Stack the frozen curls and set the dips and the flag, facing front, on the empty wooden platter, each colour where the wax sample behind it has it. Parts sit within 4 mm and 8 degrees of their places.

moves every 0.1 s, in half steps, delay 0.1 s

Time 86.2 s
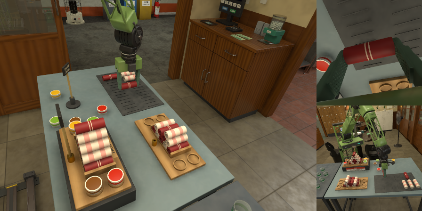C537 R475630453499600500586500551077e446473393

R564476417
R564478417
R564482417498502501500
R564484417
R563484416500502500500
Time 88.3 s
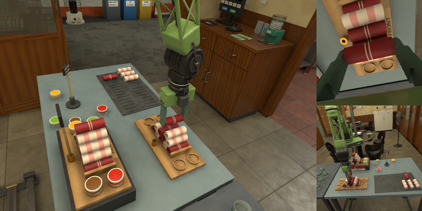C537 R523624390500600500587500549077e485459354

R500532500
R500526500
R500520500
R499512498
R500506500500500500509
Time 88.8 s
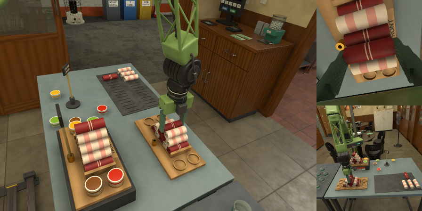C537 R523631390500600500587500549077e487463356

hold
hold
hold
R500498500
R500486500
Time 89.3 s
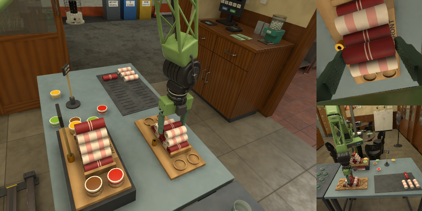C537 R523632390500600500587500549086e487464356

R498472501
R496456508
R491448520500500500507
R480458545
R467480568
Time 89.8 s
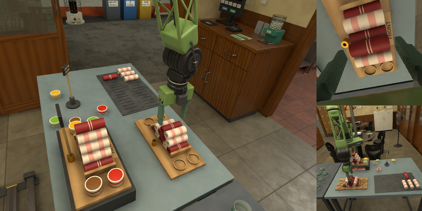C537 R521622393501600500587499549091e483457354

R460496587
R457498594
R456500595
R456504595
R456506595501498502500
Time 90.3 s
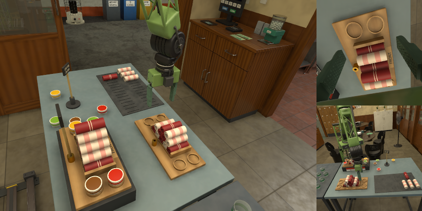C537 R510620418500600500587500549093e472460366

R456506595
R456508595500498500500
R456510595
R457512596
R456514595501498502500
